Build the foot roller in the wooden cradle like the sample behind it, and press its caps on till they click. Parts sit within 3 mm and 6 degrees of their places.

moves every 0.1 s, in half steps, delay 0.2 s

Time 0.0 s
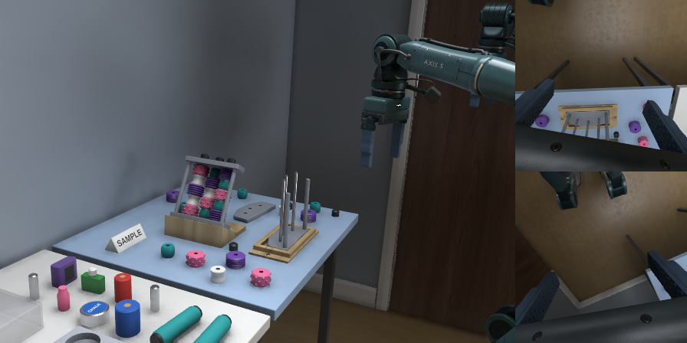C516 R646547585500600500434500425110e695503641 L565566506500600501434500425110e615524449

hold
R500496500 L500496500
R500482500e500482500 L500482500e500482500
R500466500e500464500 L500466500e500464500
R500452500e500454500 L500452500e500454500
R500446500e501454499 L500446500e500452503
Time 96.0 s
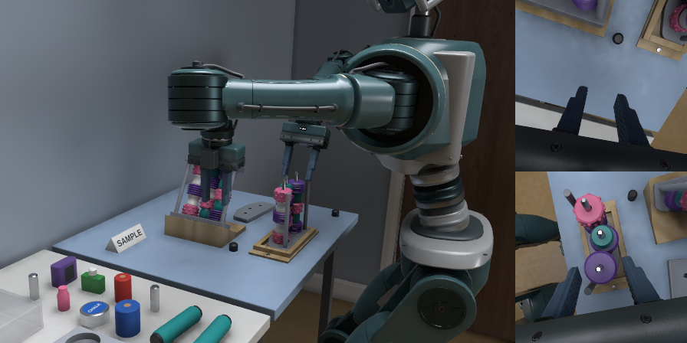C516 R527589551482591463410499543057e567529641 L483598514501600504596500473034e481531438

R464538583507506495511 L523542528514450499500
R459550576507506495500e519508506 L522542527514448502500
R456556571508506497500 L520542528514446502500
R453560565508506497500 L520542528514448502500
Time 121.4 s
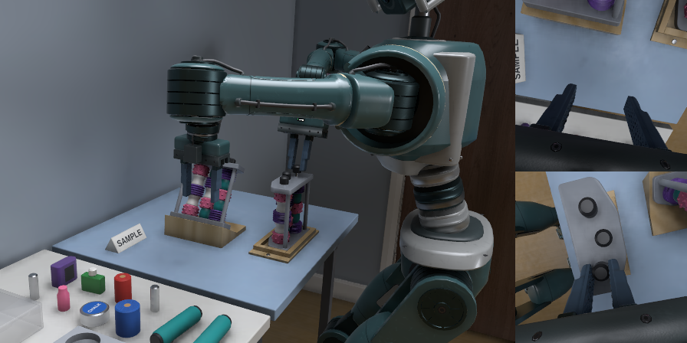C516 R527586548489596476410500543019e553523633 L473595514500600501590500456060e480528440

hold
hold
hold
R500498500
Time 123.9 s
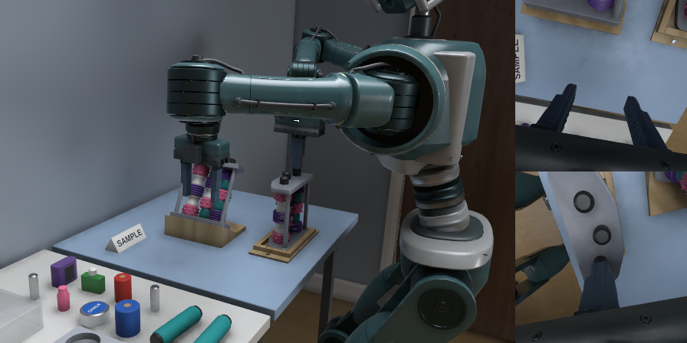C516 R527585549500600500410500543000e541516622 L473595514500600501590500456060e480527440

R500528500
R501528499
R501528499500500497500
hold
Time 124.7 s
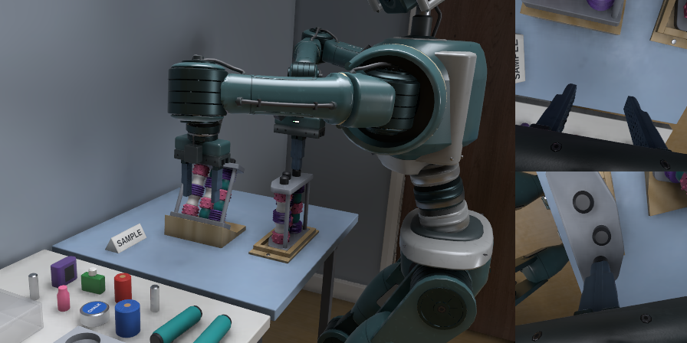C516 R527585549500600500410500543000e541516621 L474595514500600501590500456060e480528440

R496464544500500500540
R492464560500500500540
R489462570500500500540
R489462573500500500535e569488545
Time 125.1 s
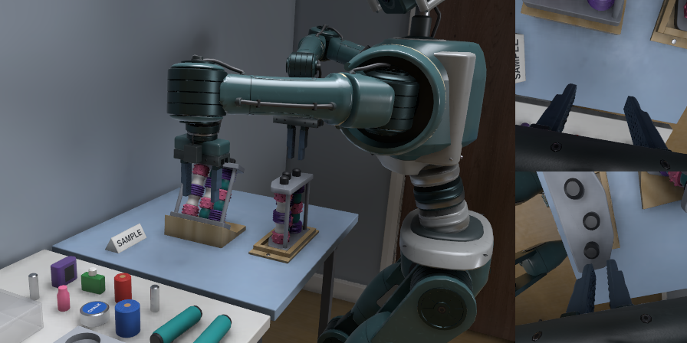C516 R526578557500600500410500543025e549514628 L473595514500600501590500456060e480527440

R490462571
R492468560
R493476544
R494488524
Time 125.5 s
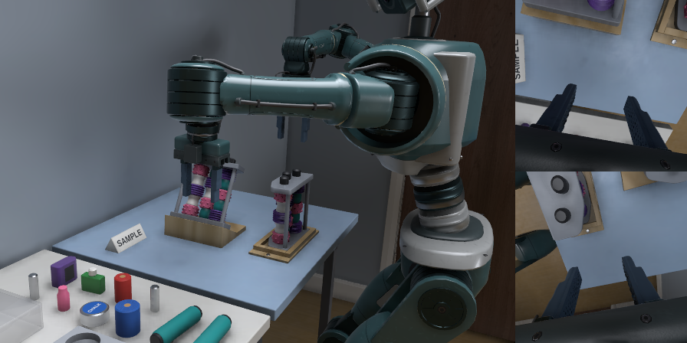C516 R525570572500600499410500543060e563512637 L473595514500600501590500456060e480528440

R498496509
hold
hold
hold
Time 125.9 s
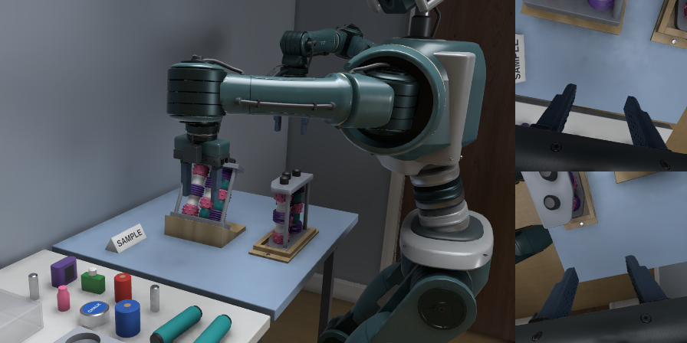C516 R524569575500600500410500543060e565512638 L473595514500600501590500456060e480527440

hold
hold
hold
hold
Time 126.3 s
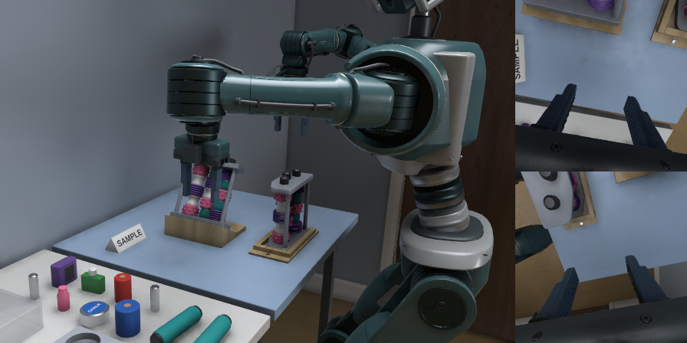C516 R524569575500600500410500543060e565512638 L473595514500600501590500456060e480527440

hold
hold
hold
hold
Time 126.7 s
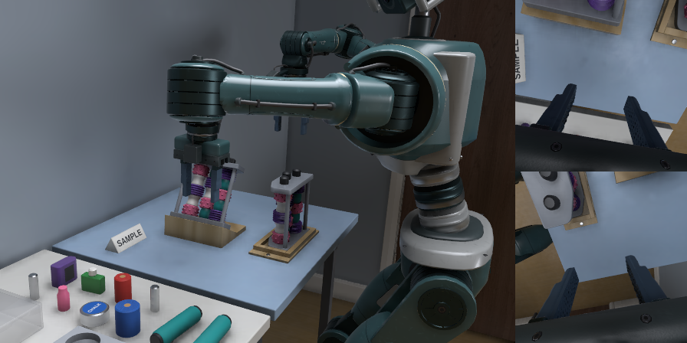C516 R524569575500600500410500543060e565512638 L473595514500600501590500456060e480527440

done
